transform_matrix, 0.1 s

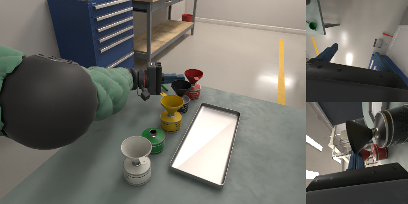R 906 -603 101, 62 -79 0, 0 0 -100, 0. L 911 -28 459, 0 0 -100, 0 100 0, 110. Camera 270 -907 460, 69 46 -55, 56 -83 1
right matrix: -0.786 0.003 0.618 0.906 -0.618 -0.002 -0.786 -0.603 -0.001 -1.000 0.003 0.101; gripper: 0.000
left matrix: -1.000 -0.001 -0.002 0.911 -0.001 1.000 0.002 -0.028 0.002 0.002 -1.000 0.459; gripper: 0.110

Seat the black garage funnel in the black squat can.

right matrix: -0.786 0.003 0.618 0.906 -0.618 0.001 -0.786 -0.603 -0.003 -1.000 0.002 0.101; gripper: 0.015
left matrix: -1.000 0.000 -0.002 0.911 0.000 1.000 0.001 -0.028 0.002 0.001 -1.000 0.459
